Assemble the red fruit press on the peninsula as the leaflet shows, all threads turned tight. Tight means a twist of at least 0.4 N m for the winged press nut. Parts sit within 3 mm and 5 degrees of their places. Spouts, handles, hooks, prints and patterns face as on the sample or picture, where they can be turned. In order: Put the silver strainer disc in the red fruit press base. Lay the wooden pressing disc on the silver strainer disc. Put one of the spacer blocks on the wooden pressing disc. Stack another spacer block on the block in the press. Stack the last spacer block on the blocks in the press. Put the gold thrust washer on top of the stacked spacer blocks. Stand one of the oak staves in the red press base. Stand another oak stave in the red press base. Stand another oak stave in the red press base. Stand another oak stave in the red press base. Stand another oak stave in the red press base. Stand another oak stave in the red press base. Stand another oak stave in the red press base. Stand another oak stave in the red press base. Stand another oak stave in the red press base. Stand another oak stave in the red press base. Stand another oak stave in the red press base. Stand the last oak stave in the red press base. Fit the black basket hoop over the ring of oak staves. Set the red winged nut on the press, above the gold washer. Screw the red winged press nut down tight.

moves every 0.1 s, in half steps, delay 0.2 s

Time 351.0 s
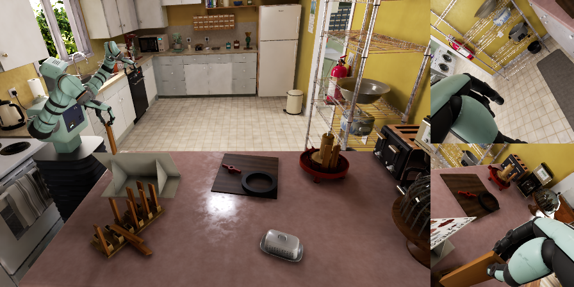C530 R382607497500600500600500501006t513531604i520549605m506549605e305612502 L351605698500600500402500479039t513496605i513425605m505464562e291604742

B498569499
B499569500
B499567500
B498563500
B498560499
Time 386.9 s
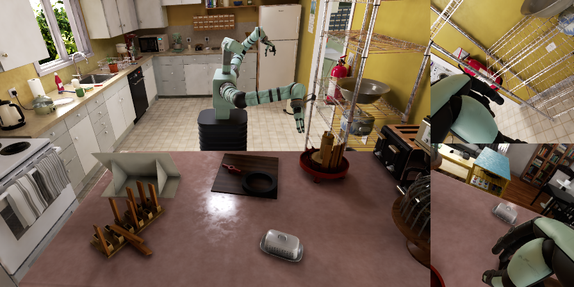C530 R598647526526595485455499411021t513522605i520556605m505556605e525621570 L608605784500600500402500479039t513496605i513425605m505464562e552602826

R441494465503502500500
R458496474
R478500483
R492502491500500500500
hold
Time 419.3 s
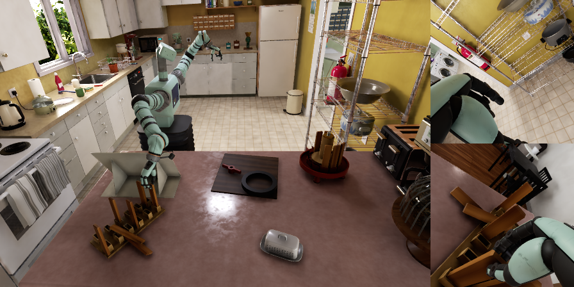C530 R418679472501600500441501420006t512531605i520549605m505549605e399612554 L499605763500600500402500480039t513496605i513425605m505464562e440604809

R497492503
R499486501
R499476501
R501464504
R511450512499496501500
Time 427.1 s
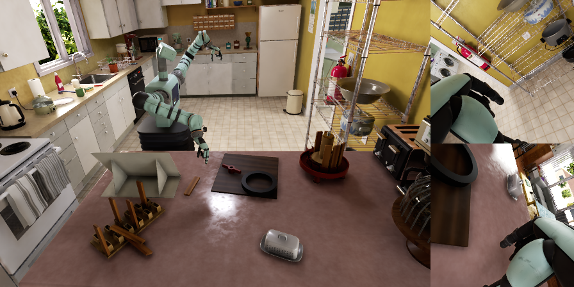C530 R474682524482597483562498422043t513500604i513574606m505536563e400608555 L500605763500600500402500480039t513496605i513425605m505464562e440604809

R484538521491468508500t500505500i500507499
R483538522491468508500
R481536524491468508500t500504500
R480536525490468507500t500504500
R480534525489468505500
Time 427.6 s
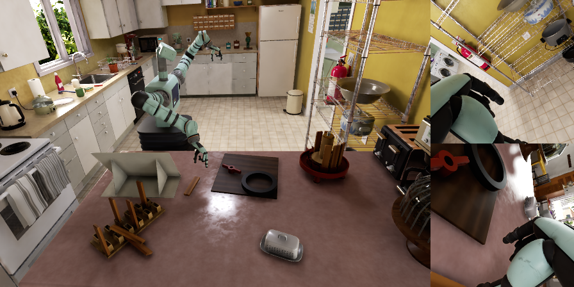C530 R470692529480593470582499443042t513507604i513585605m505536562e399608555 L500605763500600500402500480039t513496605i513425605m505464562e440604809

R481530524491472505500
R483524519493478504500t500499500i500497501
R490516512496486501500t500504500i500493502m500500499
Rt499500500i500497500m500500501
Rt500501500i500494499m500500501
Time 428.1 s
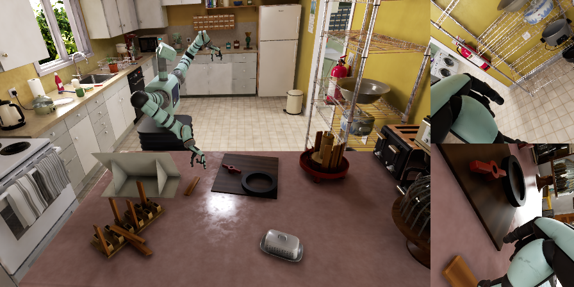C530 R465699534485589457594500466038t513510604i513584605m505536562e398608555 L499605763500600500402500480039t513496605i513425605m505464562e440604809

Ri500493499
hold
Ri500493499
Rt500503500i500498500m500500499
R497500500t500499500
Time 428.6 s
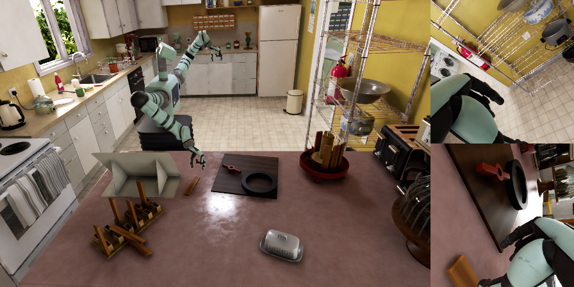C530 R465700534486589457595500467031t513511604i513573606m505536563e398608555 L500605763500600500402500480039t513496605i513425605m505464562e440604809

Rt500499500i500497500
Rt500504500i500493500
R497502500t500499500i500501500
Rt500499500i500499500m500500501
R497506500t500498500
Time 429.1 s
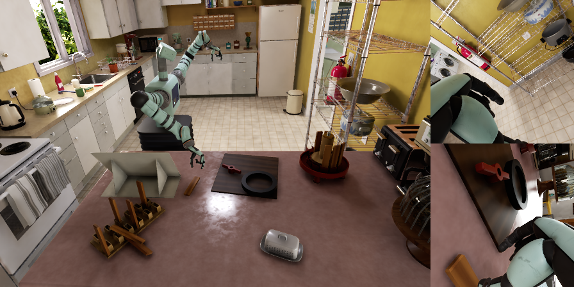C530 R465700534486589457595500467026t513513605i513567606m505536562e398608555 L500605763500600500402500480039t513496605i513425605m505464562e440604809

R494522497
R492540494499500501500
R493546493
R493546493
R494540494500500500500t500501500i500499500
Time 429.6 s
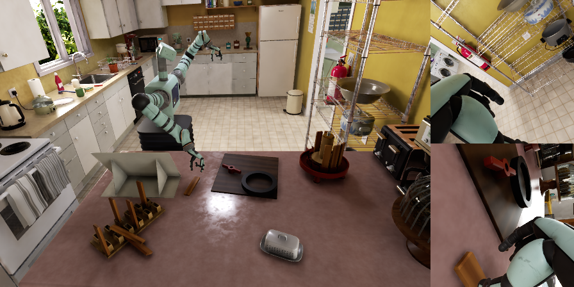C530 R464707533485589457595500467028t513511605i513568606m505536563e401612553 L499605764500600500402500480039t513496605i513425605m505464562e440604809

R496536498
R496532498t500506499i500494499m500500499
R496526498t500502500i500498500
R497514500t499500500i499500500
Rt500498500i500502500
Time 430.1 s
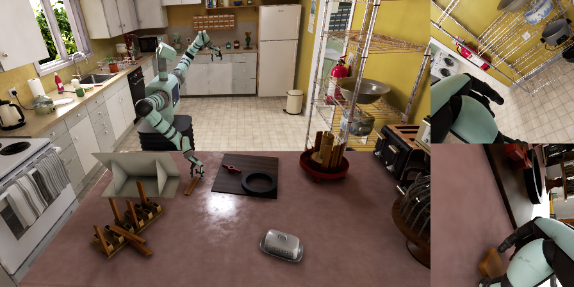C530 R463716532485589457595500467023t513514604i513564605m505536562e403619551 L500605763500600500402500480039t513496605i513425605m505464562e440604809

Ri500503500
Rt500503500i500496500
Rt500505500
hold
Rt500504500i500495500m500500501
Rt501504500i501495500
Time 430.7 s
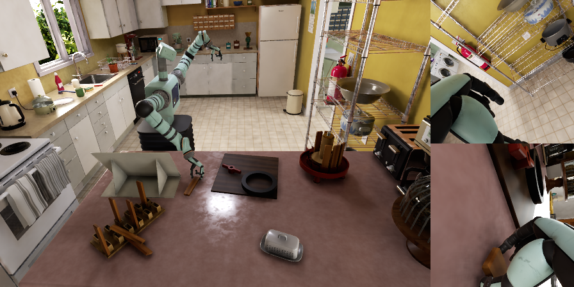C530 R463716532485589457595500467021t512516604i512563605m505536562e403619551 L500605764500600500402500480039t513496605i513425605m505464562e440604809

hold
Rt501500500i501498500
Rt501507499i501491498m500500499
Rt501514497i502484496m500500497
Rt502519495i503481494
Rm500500497
Rt502519495i502482495m500500497
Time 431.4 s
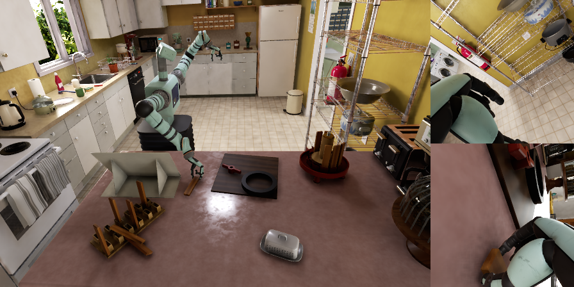C530 R463716532485589457595500467016t512519604i513558605m505536560e403619551 L500605764500600500402500480039t513496605i513425605m505464562e440604809

hold
Rm500500497
Rt502516496i502485496
Rt501514497i502487497m500500497
R499496499t501509498i501491498
R500488500t501511498i501490498m500500498
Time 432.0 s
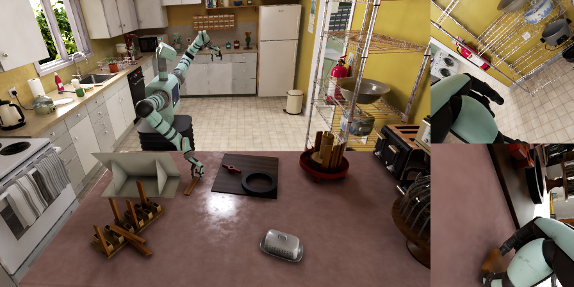C530 R463716532485589457595500467015t512519604i512558605m505536556e403619551 L500605764500600500402500480039t513496605i513425605m505464562e440604809

R499480501t501508499i501493499m500501498
R499472501t501507499m500501499
R499464501
R499460501t500506499i501493499
R497460500t500505499i501494499m500500501
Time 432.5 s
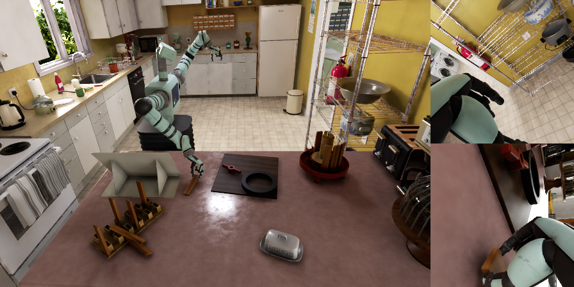C530 R464711532485589457595500467016t513519605i512559606m505537553e401614553 L500605763500600500402500480039t513496605i513425605m505464562e440604809

R497468500
R499484501i501495499m500500502
Rt500505499m500500502
hold
Rt500506499i500494499
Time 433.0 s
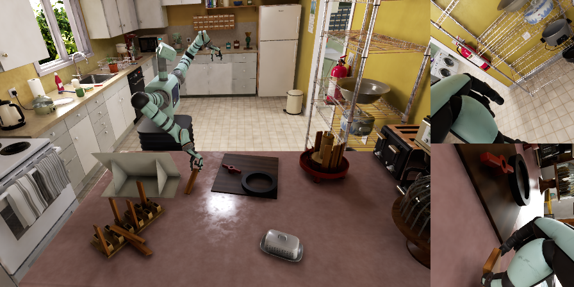C530 R464703532485589457595500467017t513519605i513559606m505537555e399609555 L499605764500600500402500480039t513496605i513425605m505464562e440604809

R497496500503500500500
R496480496509500497500t500507499i501493499
R493462493516500493500m500500499
R493452493521500491500t500506499
R493450490524500491500i500494498e475456529
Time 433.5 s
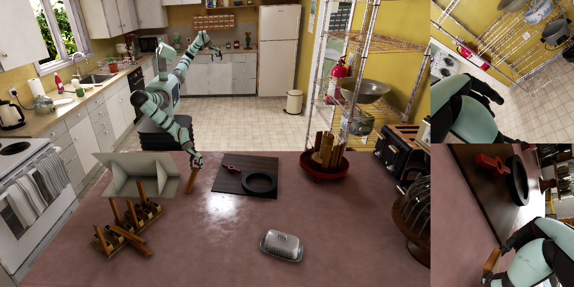C530 R463698531487592463595500468017t513519605i513559606m505537555e397604557 L500605763500600500402500480039t513496605i513425605m505464562e440604809

R490456490530500491500t500505499
R490464487531502489500i500495499m500500501
R495472489527502488500t500507499i501493499
R500480492522500488500t501509498i502492498m500500499e591442543
R503488497520498489500t501511498i502489498e584466533
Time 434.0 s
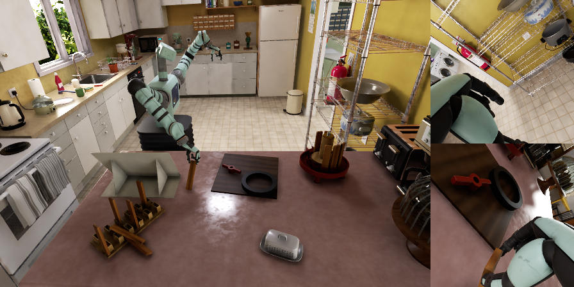C530 R461687528495599488594500467017t512519605i512559605m505537555e401590566 L499604763500600500402500480039t513496605i513425605m505464562e440604809

R497486497527498491500t501508498i501492498e566484523
R494480494533500488500t501509498m500501499e537498509
R492474491534500487500e511506497
R490470490534500487500m500500499e502508493
R490464490534500487500
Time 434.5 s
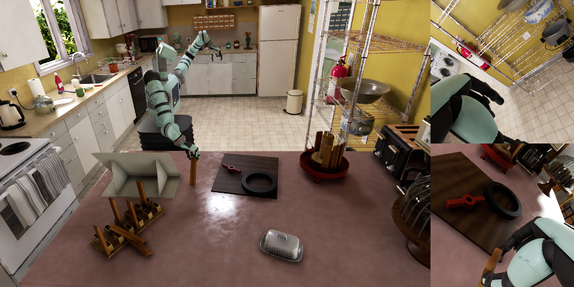C530 R463681527506599514595499468017t513519604i513559605m505538553e414587570 L500605764500600500402500480039t513496605i513425605m505464562e440604809

R492462491533502488500
R494468494527502491500i501490498
R497476497519500493500i501491498
R499486499510500496500
R497496500503500497500
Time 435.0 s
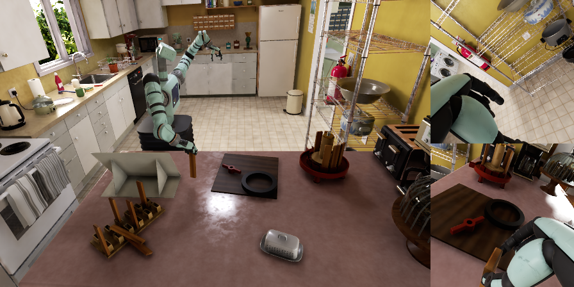C530 R461671526514591540594500467016t513519604i513559605m505538553e414589568 L500605763500600500402500480039t513496605i513425605m505464562e440604809

hold
hold
R506500492497508497500
R515500481493516493500
R519500474490522490500
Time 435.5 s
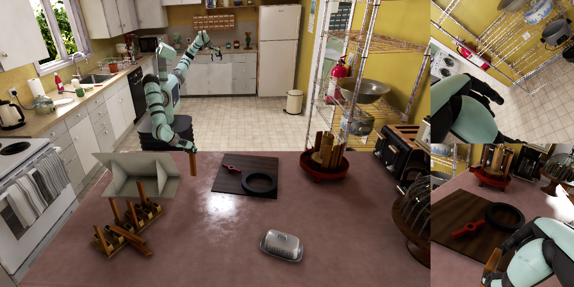C530 R462671525517590540593498465016t513519604i513559605m505538553e413590567 L499605763500600500402500480039t513496605i513425605m505464562e440604809

R522500471490526490500
R523500469490526487500t500510498i501490498
R523500469490526487500t501512497i502488497
R523500469489526488500t501514497i502487497
R523500469489526488500t501515496i502485496
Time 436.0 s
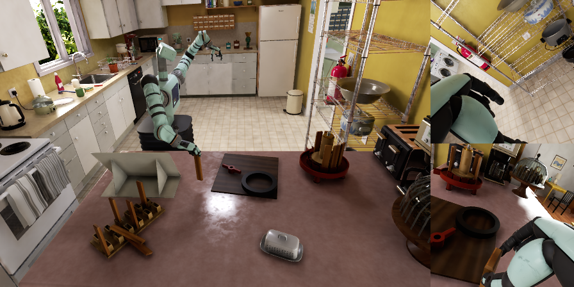C530 R469670516534590527582485445016t512519604i512559605m505538553e411591566 L500605763500600500402500480039t513496605i513425605m505464562e440604809

R525500468489528488500t501517496i502483495
R528498468489528488500t502519495i503481494
R532494470489526488500
R539490468492526488500e493516487
R549484473496524490500
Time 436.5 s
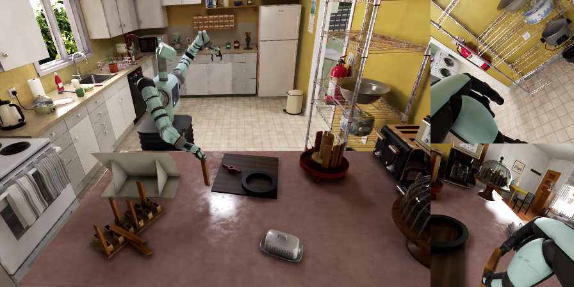C530 R478669506548587508563471428016t512520604i513558605m505538553e407594563 L500605763500600500402500480039t513496605i513425605m505464562e440604809

R560476479497518491500
R567470489502508496500
R561464494506502497500
R544466497506500497500e470558468
R534476504506494500500e481554474
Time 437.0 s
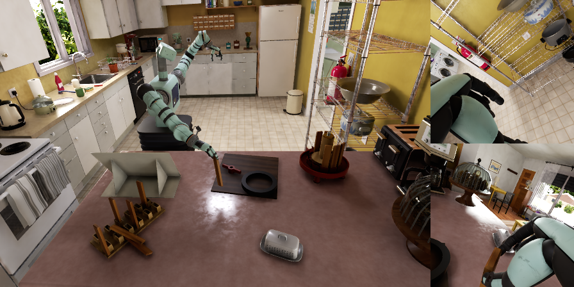C530 R495663501553585502552469420016t512520604i514558605m505538553e405603558 L500605763500600500402500480039t513496605i513425605m505464562e440604809

R534482512507490502500t502516496i501484496
R531480512507492502500t501510498i500490498
R536474515508490503500t501508498i500492498
R549462522513484505500
R557456528515482505500i501491498
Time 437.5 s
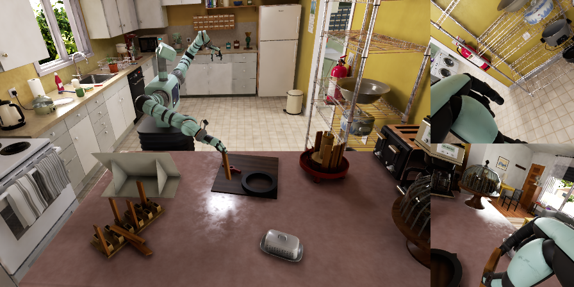C530 R504656504551585512558476422016t513520604i513559605m505538553e405615552 L499604763500600500402500480039t513496605i513425605m505464562e440604809

R557458531515486507500i501492498
R554462537515494507500
R550464544514502506500t501511498i501490498
R540466548511512506500t502512497i502487497
R531472550508520503500t502514497i502486497
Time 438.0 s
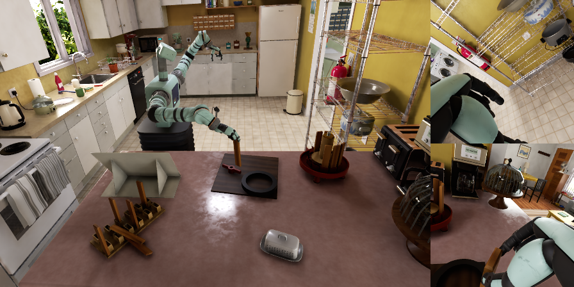C530 R520645513544585529566492426016t513519604i513559605m505538553e420626551 L500605763500600500402500480039t513496605i513425605m505464562e440604809

R520482547506526503500t501516496i502484495
R510490540503530503500t501518495i502482494
R506494536501530501500t501519495
R503498535501530501500
R503498535500530503500
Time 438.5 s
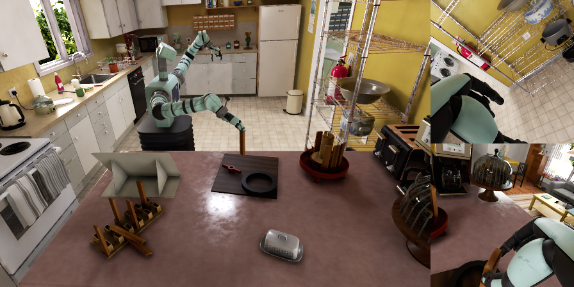C530 R526640525547585522546497411016t513519604i512558605m505538553e423623552 L499605764500600500402500480039t513496605i513425605m505464562e440604809

R505496534500530503500
R503496533501528501500t501514497i502488497
R502498528501524501500t500508499i501493499
R501498518500516500500
Rt500509498
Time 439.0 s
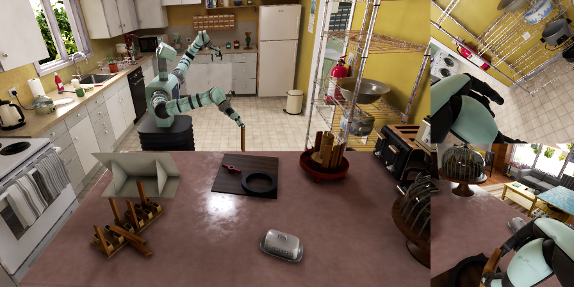C530 R528639533550586509521498402016t513519604i512558605m505538553e428622553 L500605764500600500402500480039t513496605i513425605m505464562e440604809

Rt501508498
Rt501507498
Ri501493499
Rt500507499m500500501
R497502503t500508499i502492498
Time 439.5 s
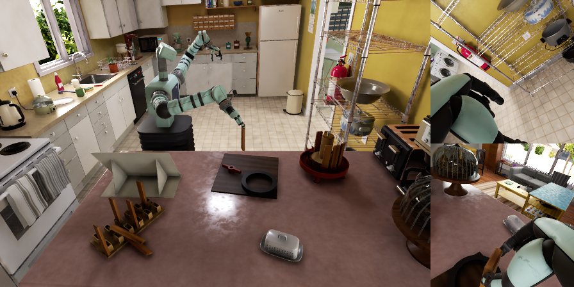C530 R528639534550586508519498402017t513519604i512559606m505538553e428622553 L499605763500600500402500480039t513496605i513425605m505464562e440604809

hold
R497502503
hold
hold
Rt501509498m500500499
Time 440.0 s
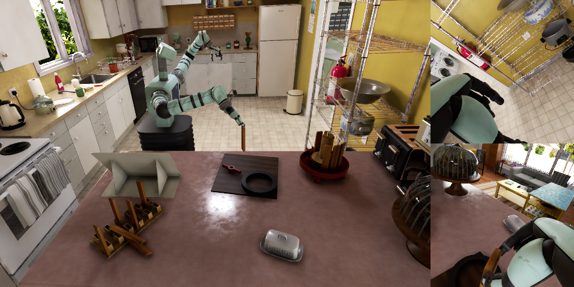C530 R528639534550586508519498402017t512519605i513558605m505538554e428622553 L500605763500600500402500480039t513496605i513425605m505464562e440604809

B503500500
Ri500492498 B512500500
B523500501
R508506500500500503500 B534500501
B544500501
B551500501
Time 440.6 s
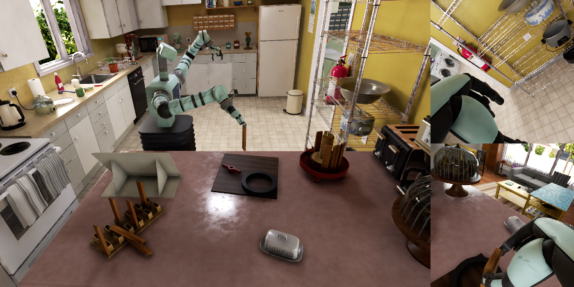C530 R533638534551586508519498402016t512519604i512559605m505538553e438623553 L504604763501600500402501480039t513496605i513425605m505464562e449604808

B556500502
B559500502
B560500502
B559500502
R496500501 B555500501
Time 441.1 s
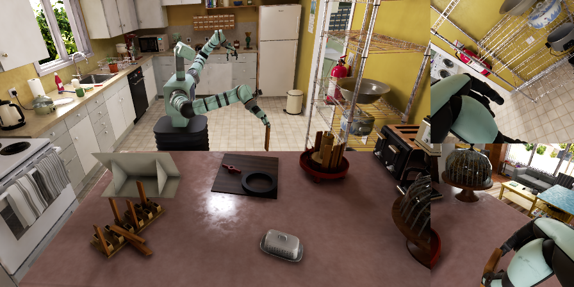C530 R566640532549587508519498402016t512519604i512559605m505537553e470623550 L536605761500600500402500479039t513496605i513425605m505464562e479604805

B549500501
B540500501
B530500501
B520500501
hold
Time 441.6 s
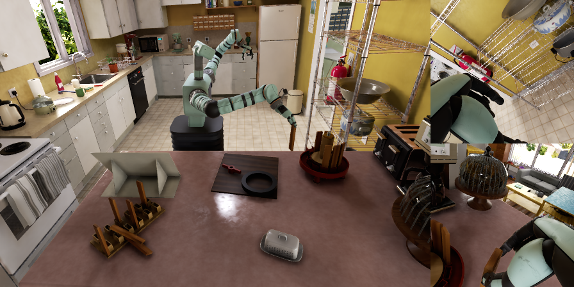C530 R594640530549587509520499402016t512519604i512559605m505537553e494622548 L564605759499600500402499479039t513496605i513425605m505464562e503604803

hold
hold
hold
hold
hold
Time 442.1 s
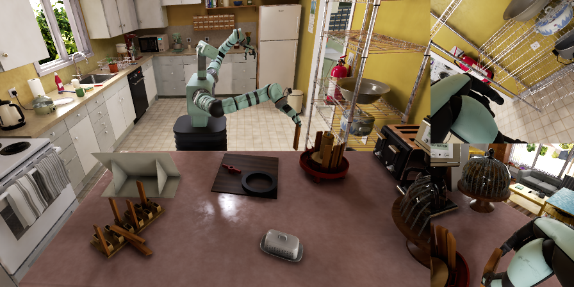C530 R595639530550586509520498402016t512519604i512559605m505537553e497622548 L564604759500600500402500478039t513496605i513425605m505464562e505604803

hold
hold
hold
hold
R510514502
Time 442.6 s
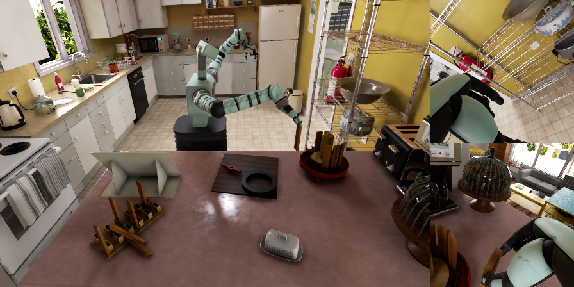C530 R597640530549587509520498402016t512519604i512559605m505537553e497622548 L566605759500600500402500479039t513496605i513425605m505464562e505604803

R528534501500502500500
R545554501501502499500
R557564501503504500500
R566560503t500510498i502490498
R572550506501502499500t500512497i502488497
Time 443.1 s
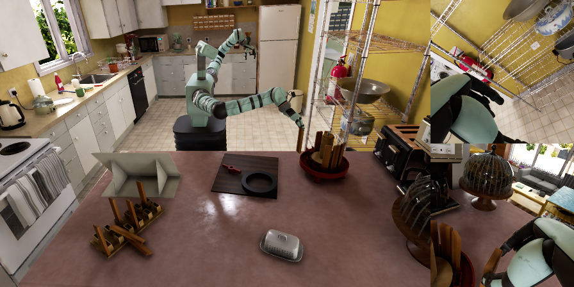C530 R604648530550586509519499402016t512519604i512559605m505537553e506629550 L565605759500600500402500479039t513496605i513425605m505464562e505604803

R561532508500502497500t500514497i502486497
R544518508t501515496i502485496
R521506505t502517495i503483495
Rt502515496i503485496
R497500500t501509498i501491498
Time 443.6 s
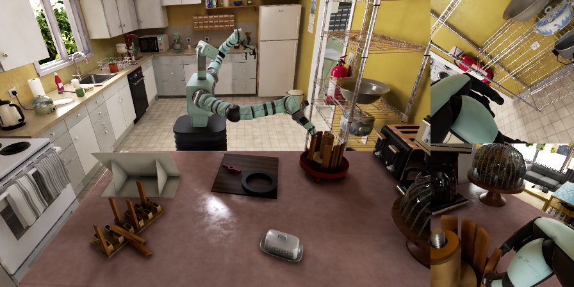C530 R620658532550586509517501401016t512520604i512558605m505537553e520634558 L565605759500600500402500479039t513496605i513425605m505464562e505604803

Rt501508498
R496502501500502500500
R493506501500504497500i501492498
R489512503500506497500
R490516501500506497500
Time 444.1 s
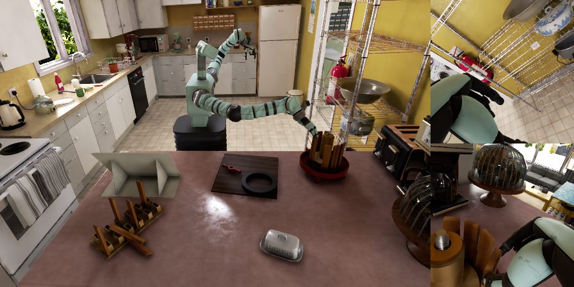C530 R620658532550586508516500401016t512519604i513558605m505537553e520635558 L565605759500600500402500479039t513496605i513425605m505464562e505604803

R494518500
R497522500
R499528501
R499530501
R497526500t502509499
